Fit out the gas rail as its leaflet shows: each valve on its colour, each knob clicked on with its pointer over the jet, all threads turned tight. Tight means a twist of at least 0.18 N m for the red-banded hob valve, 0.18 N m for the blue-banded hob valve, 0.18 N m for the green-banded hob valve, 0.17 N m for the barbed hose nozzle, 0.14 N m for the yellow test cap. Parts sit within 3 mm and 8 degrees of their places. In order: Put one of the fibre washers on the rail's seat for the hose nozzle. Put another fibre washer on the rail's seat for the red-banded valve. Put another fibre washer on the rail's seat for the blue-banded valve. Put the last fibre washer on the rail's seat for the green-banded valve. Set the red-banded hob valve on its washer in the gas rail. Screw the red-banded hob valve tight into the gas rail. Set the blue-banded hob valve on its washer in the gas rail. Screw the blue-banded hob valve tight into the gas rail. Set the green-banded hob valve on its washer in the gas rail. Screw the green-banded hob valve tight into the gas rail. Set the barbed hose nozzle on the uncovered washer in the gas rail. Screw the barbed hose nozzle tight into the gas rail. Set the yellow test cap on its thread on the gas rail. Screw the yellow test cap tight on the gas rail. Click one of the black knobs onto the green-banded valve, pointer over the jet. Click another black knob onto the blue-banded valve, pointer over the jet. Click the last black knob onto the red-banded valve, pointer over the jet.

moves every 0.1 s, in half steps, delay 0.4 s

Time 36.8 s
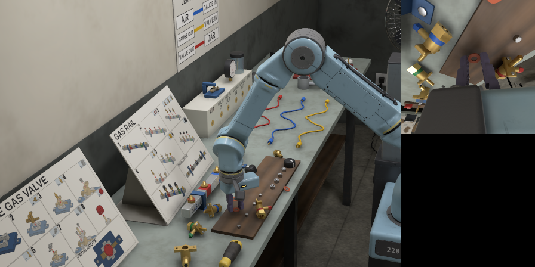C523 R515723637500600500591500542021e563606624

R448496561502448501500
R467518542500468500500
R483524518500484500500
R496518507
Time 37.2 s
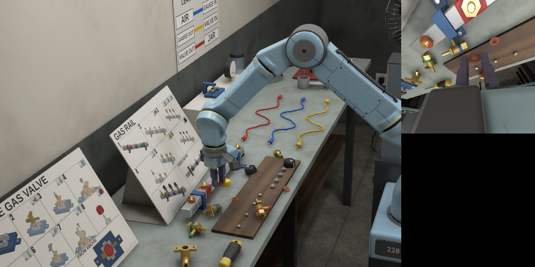C523 R503709651500600500563500578021e565607634

hold
R501502498
hold
hold
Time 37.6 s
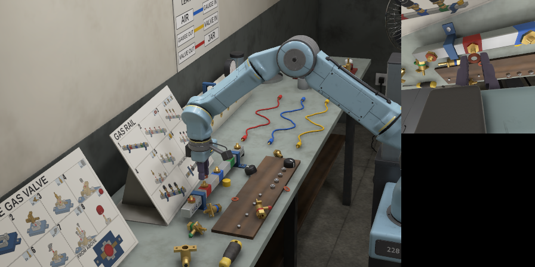C523 R495711661500600500540500592021e561616642

R500502500
R500506500
R500508500
R500510500
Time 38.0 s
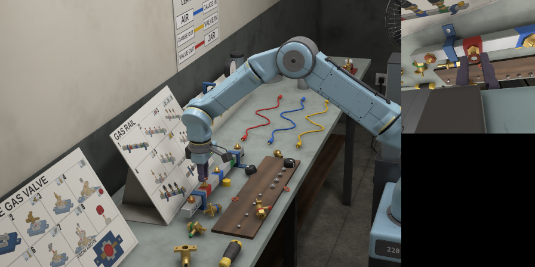C523 R495712661500600500539500592021e561616642

R500510500
R500510500
R500510500
R500510500
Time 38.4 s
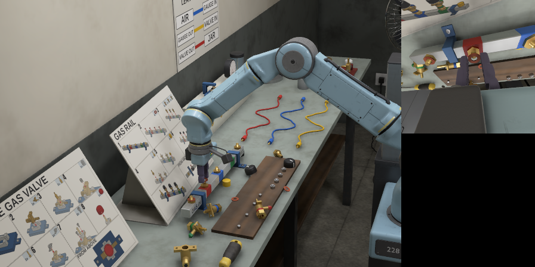C523 R495714661500600500539500592021e560617642

R500510500
R500510500
R500510500
R500506500
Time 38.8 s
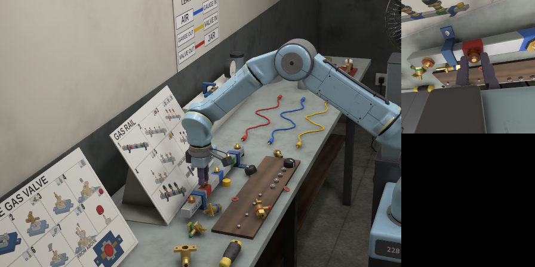C523 R495715661500600500539500592021e560617642

R500506500
R500500500
R500500500500500500497
hold
hold
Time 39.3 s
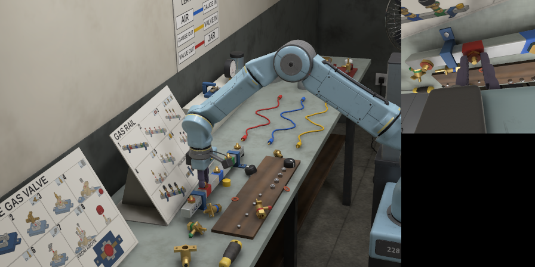C523 R495717661500600500539500592021e559618642

hold
hold
R500500500500500500508
hold
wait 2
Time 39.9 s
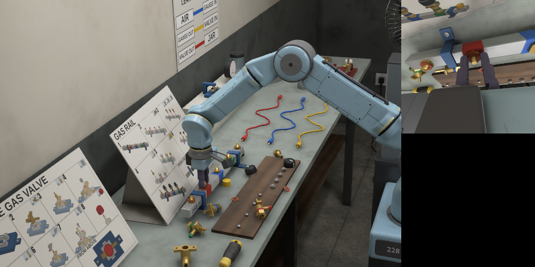C523 R495717661500600500539500592021e559618642

hold
R499494497
R502486494500504500503
R521468488500516500500
R547458484500534500500
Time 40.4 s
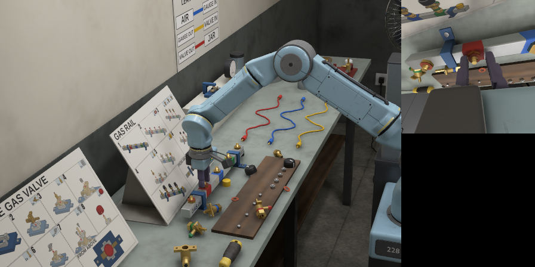C523 R495717661500600500539500592029e559618642

R580486481499554502500
R597528480498566499500
R574552487498554499500
R541554493500534500500
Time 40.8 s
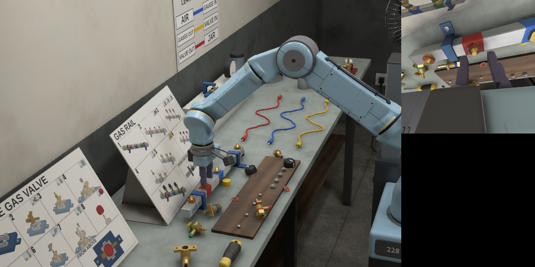C523 R498712659500600500547500588032e561615640

R515540499
R503522499500504500500
R500510500
hold
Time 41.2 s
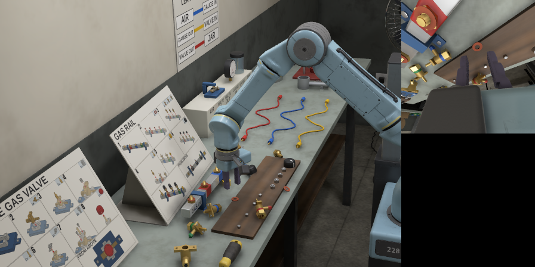C523 R515718656499600500578501562032e567606636

hold
hold
R498502499501498498500
R498506499
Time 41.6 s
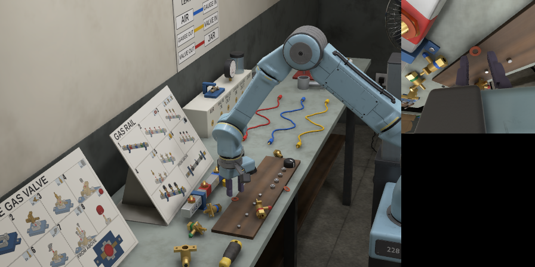C523 R516723656499600500581501559032e565608636

R498510499
R500512500
R502512501
R502512501
R502510501
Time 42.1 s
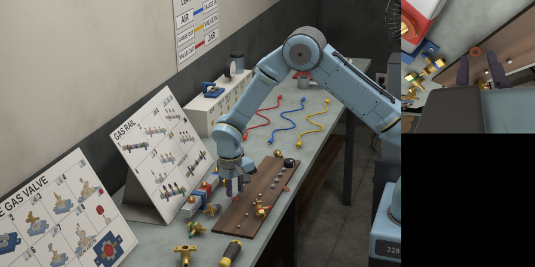C523 R516723656500600500580500560032e564609636

R502510501
R500508500
R500508500
R500506500
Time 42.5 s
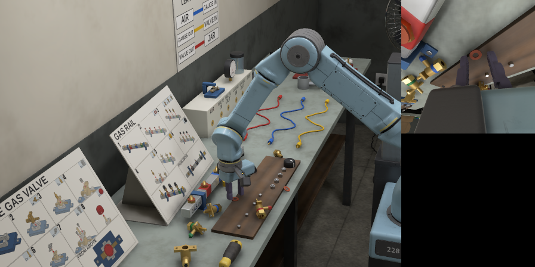C523 R516726656500600500580500560032e563610636

R500500500
hold
hold
hold
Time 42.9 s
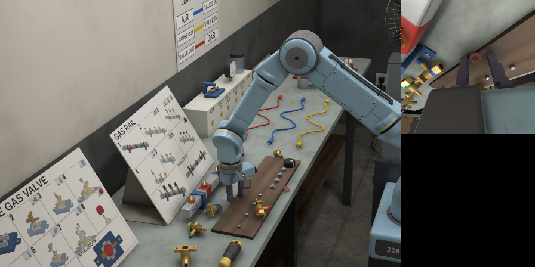C523 R516727656500600500580500560032e562611637

hold
hold
R500500500500500500487
hold
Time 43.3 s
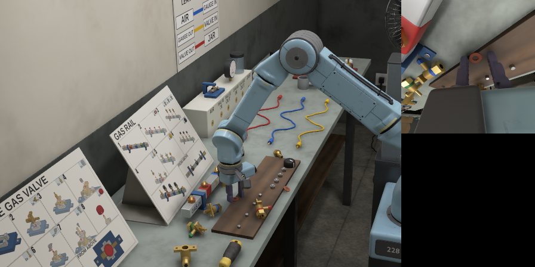C523 R516727656500600500580500560032e562611637

hold
hold
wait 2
R500494500
R499484502500498500500
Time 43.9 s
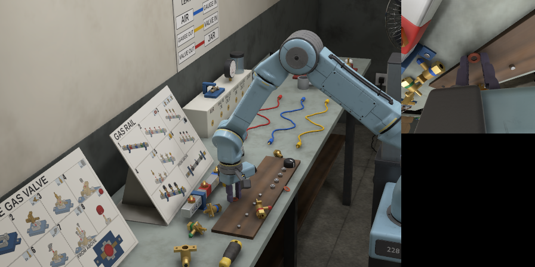C523 R516727656500600500580500560021e562611637

R495460515500490500500
R487440532500478500500
R478432558498464499500
R471436579498454499500
R466450594500452500500
R465468592500454500500
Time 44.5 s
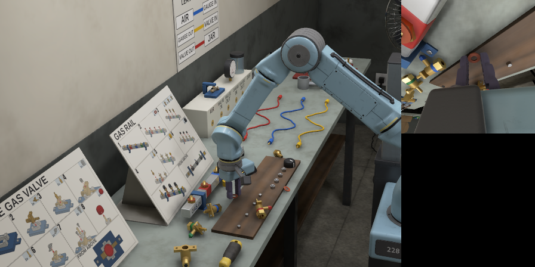C523 R516723657500600500578500562021e564609637

R471496573500464500500
R483518543500480500500
R494522519502490501500
R498516506
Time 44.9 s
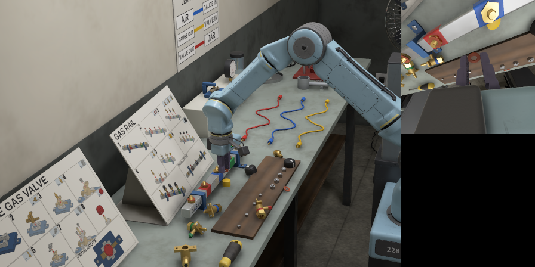C523 R510709673500600500555500583021e569609646

hold
hold
hold
R500502500
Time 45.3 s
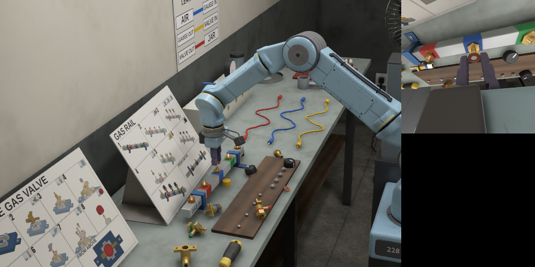C523 R506711684501600500539500592021e567616653

R500506500
R500508500
R500510500
R500510500
R500510500
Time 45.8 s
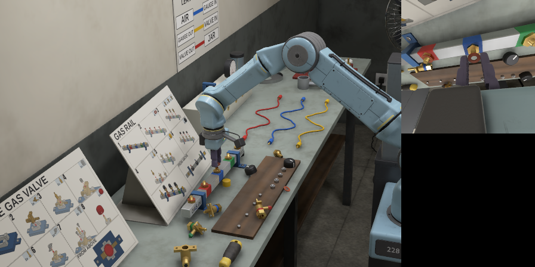C523 R506712684500600500539500592021e567616653

R500510500
R500512500
R500512500
R500510500
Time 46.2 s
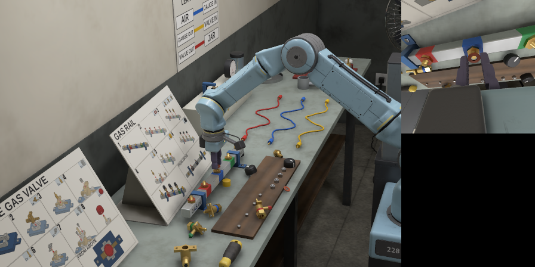C523 R506714684501600500539500592021e566617653

R500508500
R500506500
hold
R500500500
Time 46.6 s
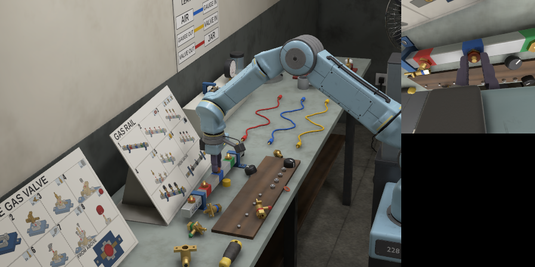C523 R506716684501600500539500592021e566618654

hold
hold
hold
hold
hold
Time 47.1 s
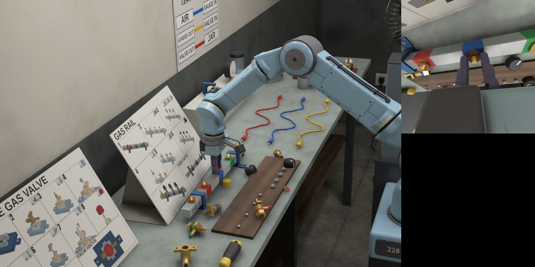C523 R506717684501600500539500592021e565619654

R500500500500500500508
hold
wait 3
R499496497
R500488494
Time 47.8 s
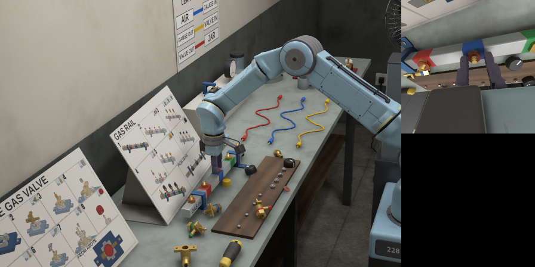C523 R506717684501600500539500592029e565619654

R516472489499500502503
R539460484
R572468480
R596488471499500502500
R610502469501500503500
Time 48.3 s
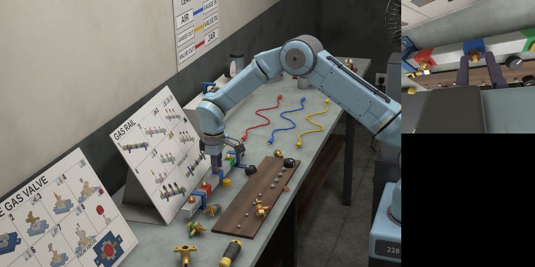C523 R506716683500600500539500592029e566618653

R611510470501500503500
R609518471
R610524474499502502500
R604530474501502503500
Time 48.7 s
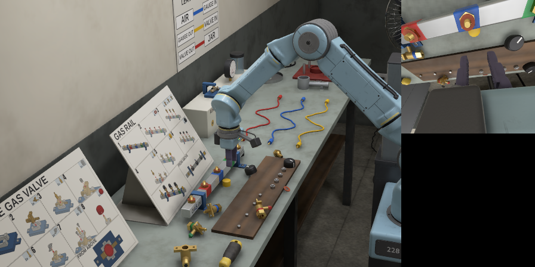C523 R520710678499600500539500592032e575605650

R592536476
R563540483
R537542491
R514532496500500500500
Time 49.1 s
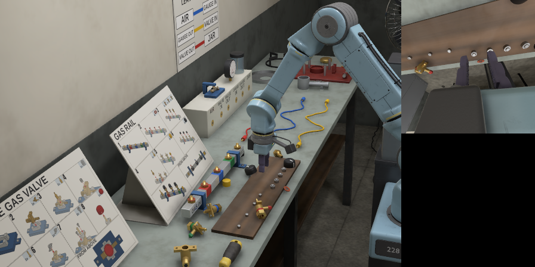C523 R544713672497600501539501592032e587596648

R504518499
R500508500
hold
hold
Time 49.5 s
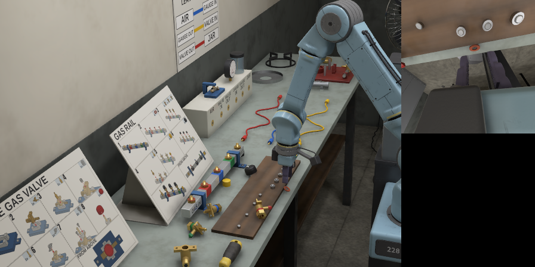C523 R559723668496600501540501592032e587596651

hold
R500502500
R498506499501502498500
R498510499
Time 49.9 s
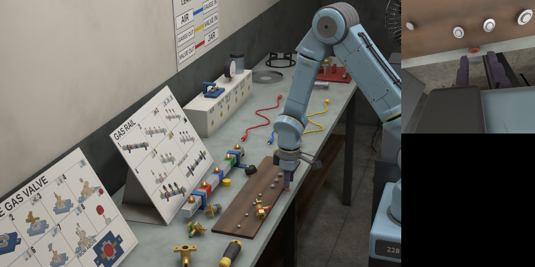C523 R559724668496600501540501592032e587597651

R498512499501502498500
R500512500
R500512500
R501510503
R501508503
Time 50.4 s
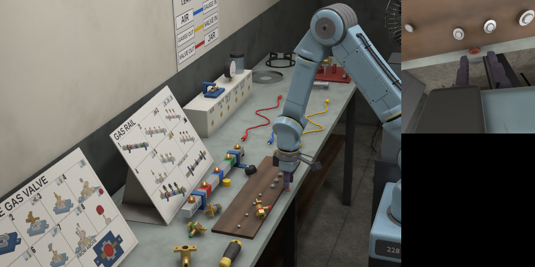C523 R558725668497600502540500592032e585598651

R500506500
hold
hold
R500500500500500500487
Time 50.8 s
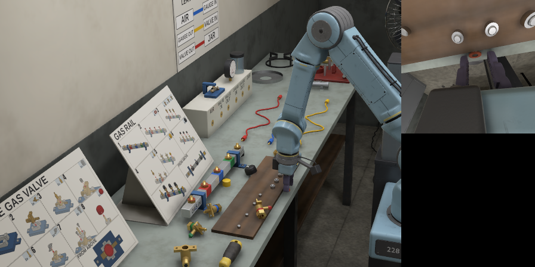C523 R558728668497600502541500591032e583600652

hold
hold
hold
hold
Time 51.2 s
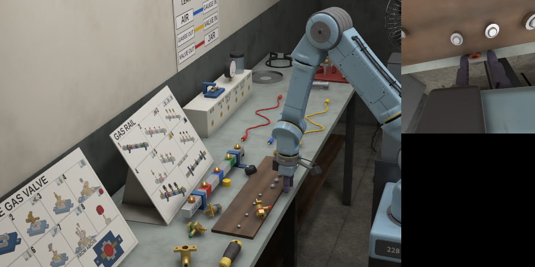C523 R558729668497600502541500591032e583600652

hold
R500494500500500500497
R499484502
R490458509501492496500
R478436522502482488500e524472479
R456432542504470480500e508486484
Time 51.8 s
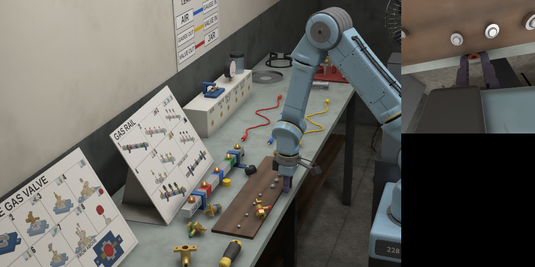C523 R558729668497600502541500591021e583600652

R437440561506462475500e483508494
R423452571504456470500
R422464575503454467500
R421474577501454466500
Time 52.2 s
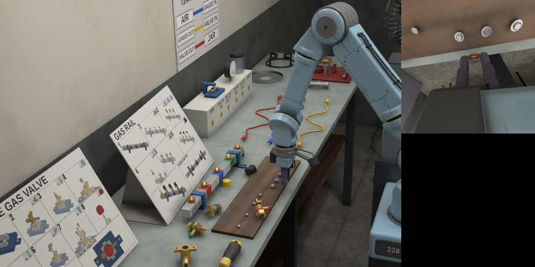C523 R556720670501600502535497594021e586596649

R425482572498458468500
R428490569496462469500
R437500561496470473500
R444506553497474478500
